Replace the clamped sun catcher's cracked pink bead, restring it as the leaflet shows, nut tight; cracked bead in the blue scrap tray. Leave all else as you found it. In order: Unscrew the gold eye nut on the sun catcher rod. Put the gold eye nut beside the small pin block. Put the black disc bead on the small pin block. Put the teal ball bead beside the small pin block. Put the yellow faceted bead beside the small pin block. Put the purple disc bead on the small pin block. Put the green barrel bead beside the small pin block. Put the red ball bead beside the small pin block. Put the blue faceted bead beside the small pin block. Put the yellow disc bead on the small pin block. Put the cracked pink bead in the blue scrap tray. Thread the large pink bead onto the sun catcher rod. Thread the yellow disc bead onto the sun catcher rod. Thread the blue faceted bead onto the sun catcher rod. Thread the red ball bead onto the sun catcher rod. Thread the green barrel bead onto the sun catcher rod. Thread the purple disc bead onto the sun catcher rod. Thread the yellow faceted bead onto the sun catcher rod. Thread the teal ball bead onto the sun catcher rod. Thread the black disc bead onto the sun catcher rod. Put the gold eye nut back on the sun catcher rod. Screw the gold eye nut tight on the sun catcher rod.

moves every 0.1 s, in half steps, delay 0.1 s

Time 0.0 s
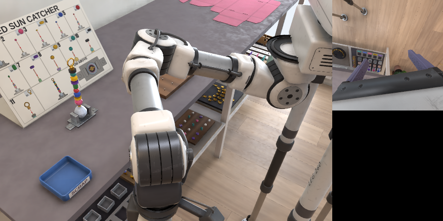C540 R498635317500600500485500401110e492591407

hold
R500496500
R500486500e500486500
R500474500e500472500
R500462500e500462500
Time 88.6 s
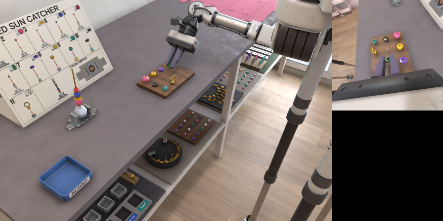C540 R505661502457567440419500559014e608628491

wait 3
R500502500
R499506502
R499508502
R498510499
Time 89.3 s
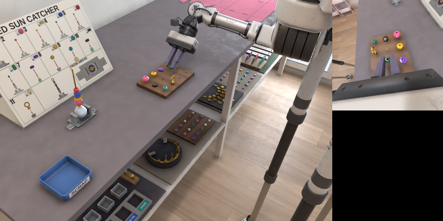C540 R505661503457567440419500559014e608628491

R498512499
R500510500
R500510500
R500510500
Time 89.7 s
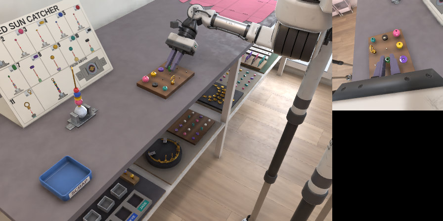C540 R505664502457567440419500558014e608629490

R500512500
R500512500
R500510500
R500508500
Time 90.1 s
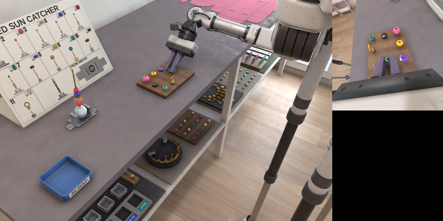C540 R505666503457567440419500559014e608630490

R500506500
R500504500
hold
hold
R500502500500500500513
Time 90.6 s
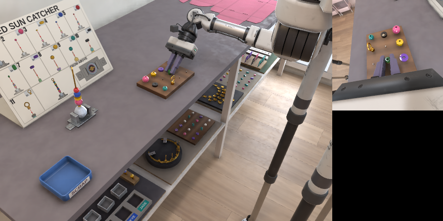C540 R505667503457567440419500559014e607630490

hold
hold
hold
hold
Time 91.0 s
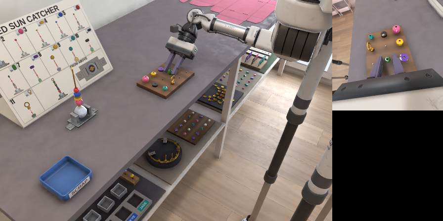C540 R505668502456567440419500559027e607630490

hold
R500486500
R498468499
R490450492
R476442482
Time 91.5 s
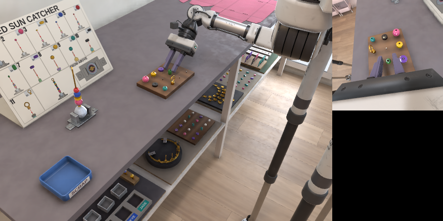C540 R505663502456567440419500559027e608629490

R456450467e479492514
R438464452
R424476442
R417482437
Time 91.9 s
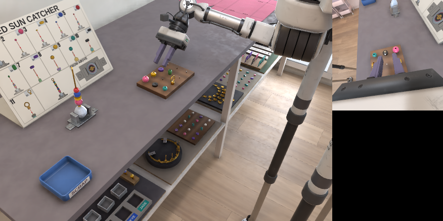C540 R494653494457567440419500558027e603626494

R415486437
R415486437
R415484437
R415486437500500500503
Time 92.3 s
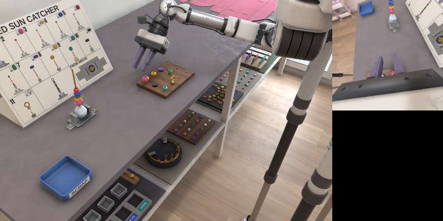C540 R475650480457567439419500558027e590626497

R415486437
R417486437
R417484437
R417486437
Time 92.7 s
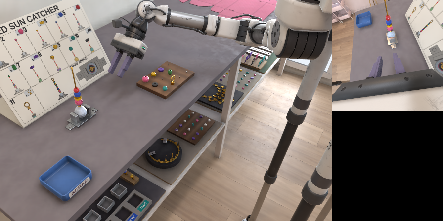C540 R457647465457567439418501558030e574623500

R426488442
R440492447
R449496450
R455496450
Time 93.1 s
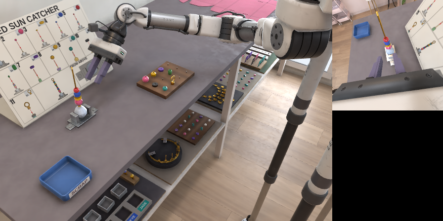C540 R442644452457567439419501558030e558620499

R461498452
R466500455
R477500467
R485500481
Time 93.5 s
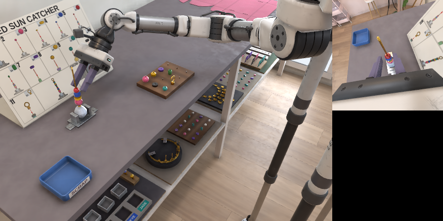C540 R434644442457567439419500558030e548618496

R492500491
hold
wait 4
R499502502500500500470
hold
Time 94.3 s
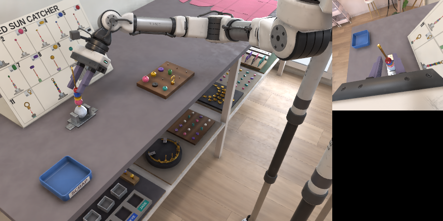C540 R432644440457567439419500558030e546618495

hold
hold
hold
hold
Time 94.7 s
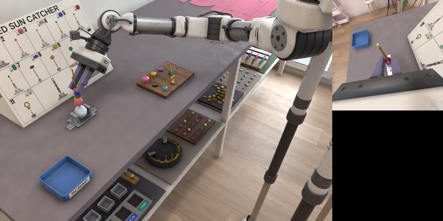C540 R432644441457567439419500558017e546618495

hold
hold
R500486500
R500466500
R500438500
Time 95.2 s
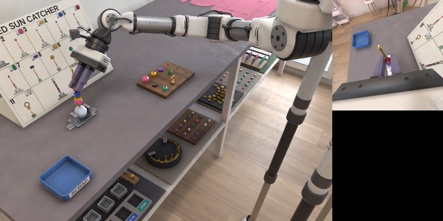C540 R432642441457567439419500558016e546618496

R500416500
R501406498
R501408498
R507424504500500500500
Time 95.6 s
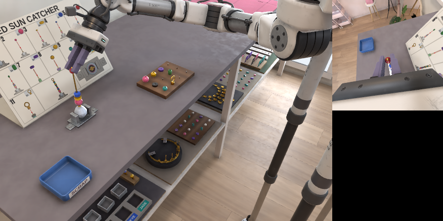C540 R432624440457567440419500558016e543609498

R519446513
R541472528
R560494541e558516517
R574514549e577534515
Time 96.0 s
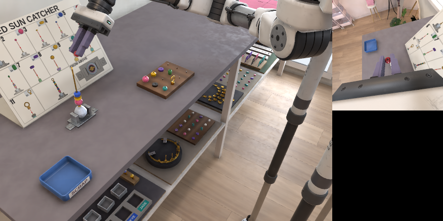C540 R439614445456567440419500559016e546603501

R583528554
R585536557
R585540557
R583542554
